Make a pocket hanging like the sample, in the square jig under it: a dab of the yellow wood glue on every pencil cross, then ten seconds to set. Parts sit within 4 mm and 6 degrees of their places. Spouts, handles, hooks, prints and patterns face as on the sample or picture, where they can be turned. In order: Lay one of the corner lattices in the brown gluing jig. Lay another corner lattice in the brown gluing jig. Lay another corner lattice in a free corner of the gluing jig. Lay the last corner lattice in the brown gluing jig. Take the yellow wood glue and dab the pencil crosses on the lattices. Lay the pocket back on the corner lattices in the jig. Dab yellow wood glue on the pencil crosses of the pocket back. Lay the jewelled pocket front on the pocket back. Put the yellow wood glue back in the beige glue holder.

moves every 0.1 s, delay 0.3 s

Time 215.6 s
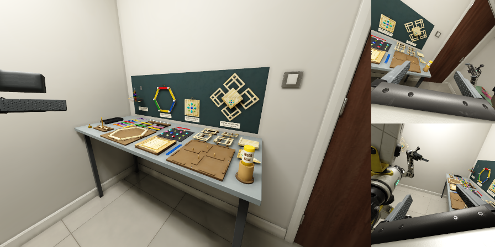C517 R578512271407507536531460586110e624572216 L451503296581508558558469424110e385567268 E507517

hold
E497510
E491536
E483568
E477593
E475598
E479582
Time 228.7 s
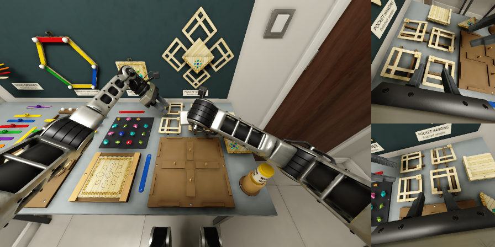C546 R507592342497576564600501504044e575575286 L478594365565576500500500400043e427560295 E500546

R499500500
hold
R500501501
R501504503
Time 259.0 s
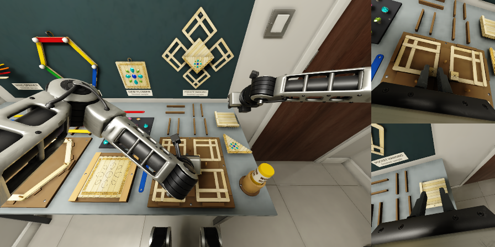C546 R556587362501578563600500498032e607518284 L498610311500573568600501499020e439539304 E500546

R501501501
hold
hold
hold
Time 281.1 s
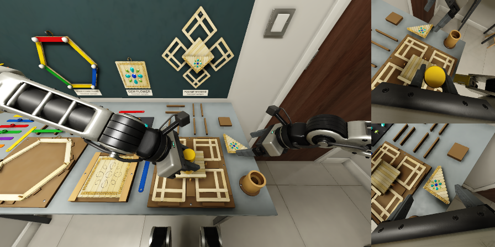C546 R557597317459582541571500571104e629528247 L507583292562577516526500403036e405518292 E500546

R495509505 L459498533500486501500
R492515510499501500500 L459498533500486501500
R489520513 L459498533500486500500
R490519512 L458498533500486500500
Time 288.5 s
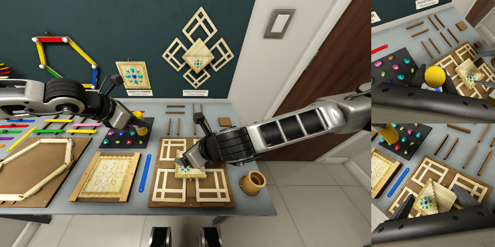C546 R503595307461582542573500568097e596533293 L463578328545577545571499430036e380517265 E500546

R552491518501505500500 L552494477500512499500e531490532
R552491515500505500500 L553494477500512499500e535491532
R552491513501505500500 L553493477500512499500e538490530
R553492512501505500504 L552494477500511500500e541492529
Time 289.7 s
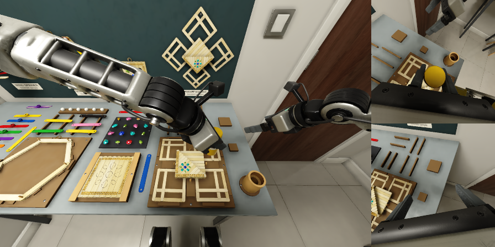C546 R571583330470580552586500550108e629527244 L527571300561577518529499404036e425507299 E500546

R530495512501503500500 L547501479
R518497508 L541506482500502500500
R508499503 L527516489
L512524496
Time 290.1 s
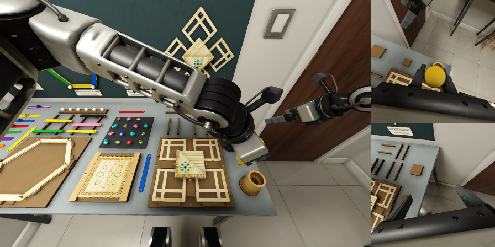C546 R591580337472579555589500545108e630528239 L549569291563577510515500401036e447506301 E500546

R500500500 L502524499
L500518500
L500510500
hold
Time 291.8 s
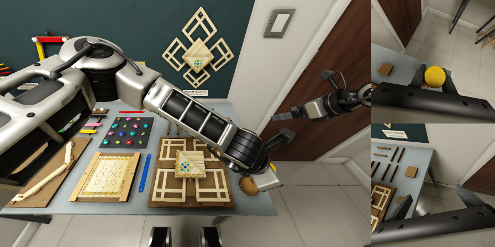C546 R595579339473579556590500544108e630528239 L562591286563577509514500401036e463522302 E500546

L500500500500500500522
hold
hold
hold
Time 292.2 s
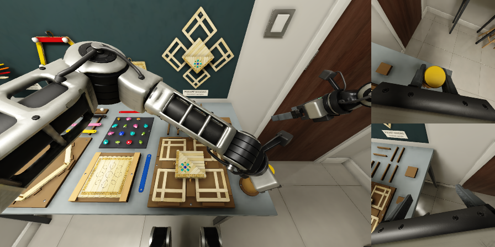C546 R595579339473579556590500544108e630528239 L562593286563577509514500401036e463523302 E500546

hold
hold
L497494499
L494486499
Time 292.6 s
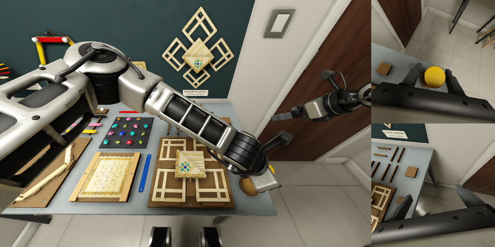C546 R596579339473579556590500544108e630528239 L562593286563577509514500401058e463523302 E500546

L489475500
L483469501500499500505e482475500
L470473506500498500500e468475501
L458483512500497500511e457482501
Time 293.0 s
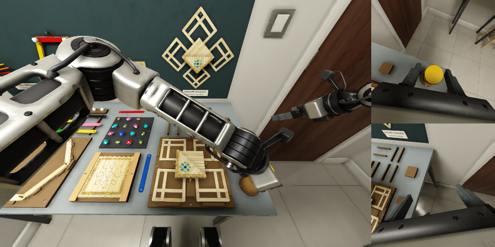C546 R596579339473579556590500544108e630528239 L560590285563577509514500401058e462521302 E500546

L451493516499496500500e450490500
L448500518499495501505e448494497
L447502518500495501500e447496493
L447502518500495501506e447495488
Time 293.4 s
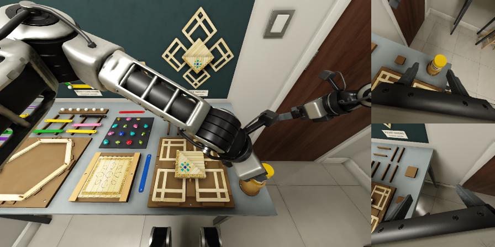C546 R596579339473579556590500544108e630528239 L546579289563577511517500401069e449512303 E500546

L447502518500495501500e447495484
L447502519500495501506e448495479
L447502519500495501500e450494475
L447502518500495501506e454494471
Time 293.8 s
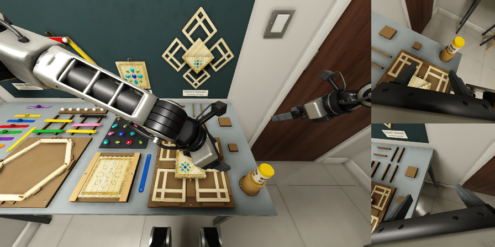C546 R596579339473579556590500544108e630528239 L523579296562577515525499403080e426510300 E500546

L447501518500495501500e455496467
L447502518500495501505e454508464
L447502519499495501500e453521461
L447503519499495501506
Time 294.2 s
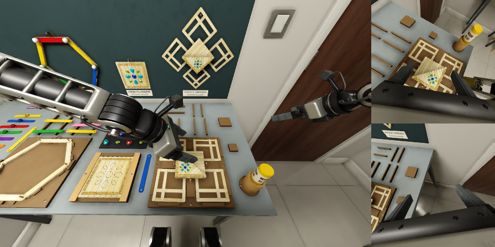C546 R596579339473579556590500544108e630528239 L500580304560578520532500405092e405508289 E500546

L447502519500496501500
L448501518501496501505e471520459
L450501517500496501500
L455502515500496501500
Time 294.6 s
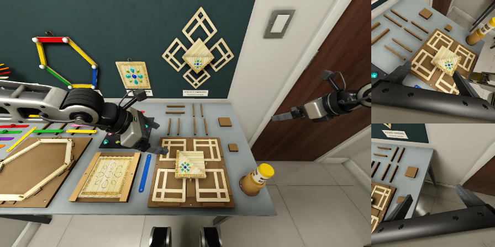C546 R596579339473579556590500544108e630528239 L478581312558578524539499408103e386514273 E500546

L468501512500497501500
L480501507500498501500
L491501503
hold
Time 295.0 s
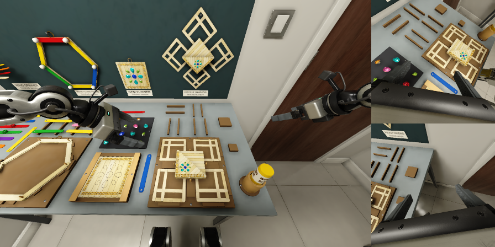C546 R596579339473579556590500544108e630528239 L458582319556578527544500410108e376521257 E500546

L500500501
hold
hold
hold
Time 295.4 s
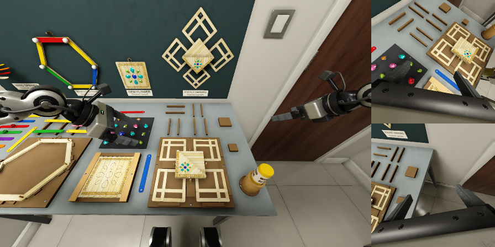C546 R596579339473579556590500544108e630528239 L454582320555579528545500411108e375522254 E500546

hold
hold
hold
hold
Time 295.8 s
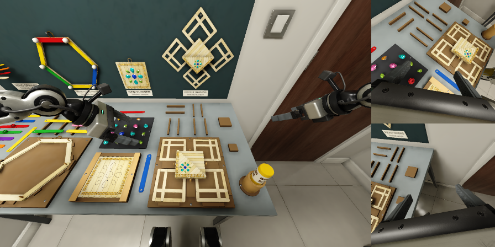C546 R596579339473579556590500544108e630528239 L454582320555579528545500411108e375522254 E500546

hold
hold
hold
hold
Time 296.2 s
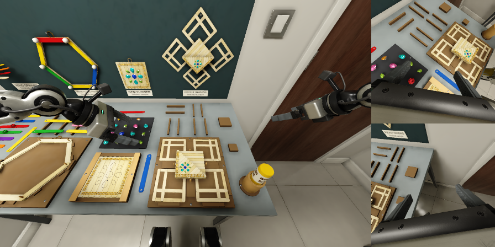C546 R596579339473579556590500544108e630528239 L454582320555579528545500411108e375522255 E500546

hold
hold
hold
hold
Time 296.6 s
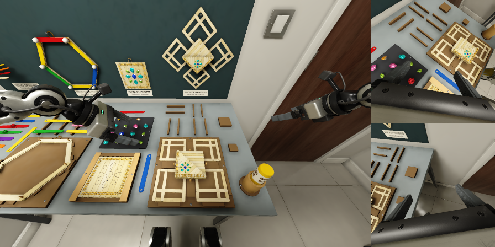C546 R596579339473579556590500544108e630528239 L454582320555579528545500411108e375522255 E500546

hold
hold
hold
hold
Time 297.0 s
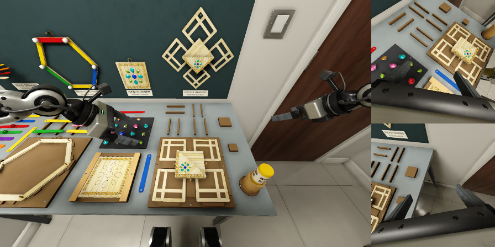C546 R596579339473579556590500544108e630528239 L454582320555579528545500411108e375522255 E500546

hold
hold
hold
hold
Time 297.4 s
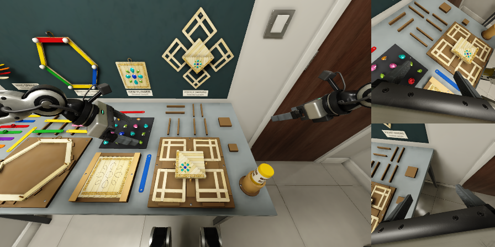C546 R596579339473579556590500544108e630528239 L454582320555579528545500411108e375522255 E500546

hold
hold
hold
hold
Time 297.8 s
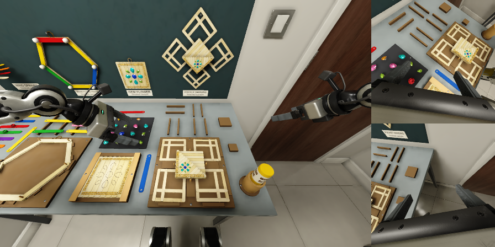C546 R596579339473579556590500544108e630528239 L454582320555579528545500411108e375522255 E500546

hold
hold
hold
hold
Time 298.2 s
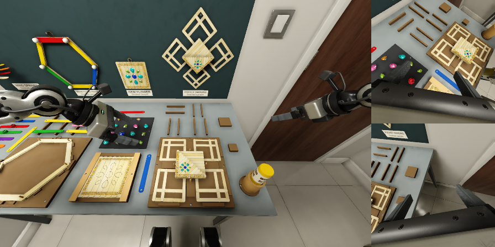C546 R596579339473579556590500544108e630528239 L454582320555579528545500411108e375522255 E500546

hold
hold
hold
hold
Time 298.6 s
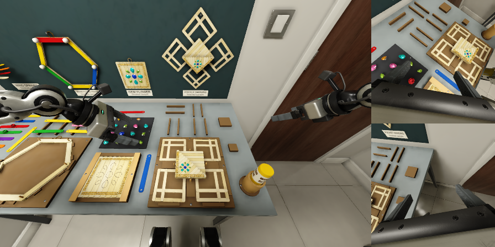C546 R596579339473579556590500544108e630528239 L454582320555579528545500411108e375522255 E500546

hold
hold
hold
hold
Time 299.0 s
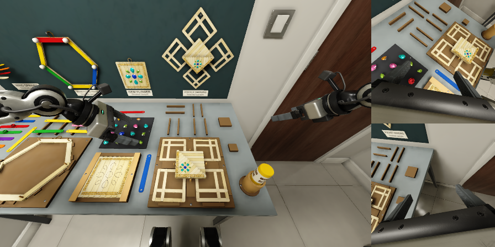C546 R596579339473579556590500544108e630528239 L454582320555579528545500411108e375522255 E500546

hold
hold
hold
hold
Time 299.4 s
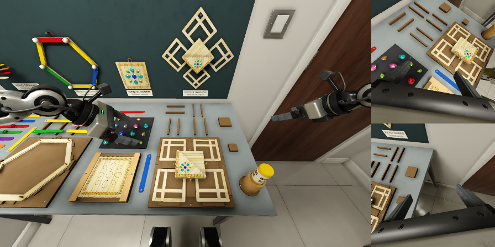C546 R596579339473579556590500544108e630528239 L454582320555579528545500411108e375522255 E500546

hold
hold
hold
hold
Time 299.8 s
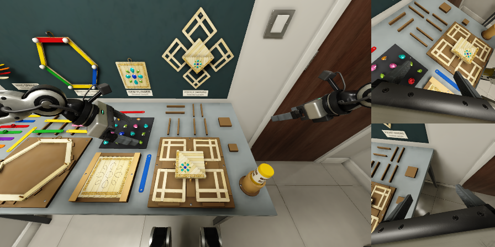C546 R596579339473579556590500544108e630528239 L454582320555579528545500411108e375522255 E500546

done
